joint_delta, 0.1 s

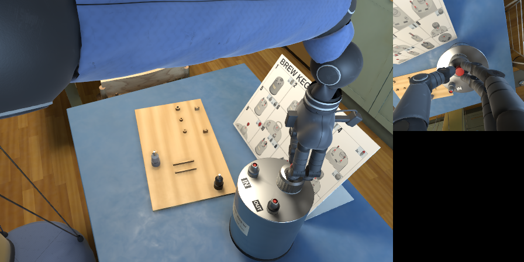R joints 116 25 -131 73 -69 31 -121, 948 -287 285, 0 0 -100, -25 -97 0, 10, tips 0 -18 177, 15 14 178, -15 15 178. Torso joints 786. Base. Camera 651 -658 845, 13 67 -73, 98 -19 0

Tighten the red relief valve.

R482509541488463476729490t500509496i500494497m500493497 B500500500
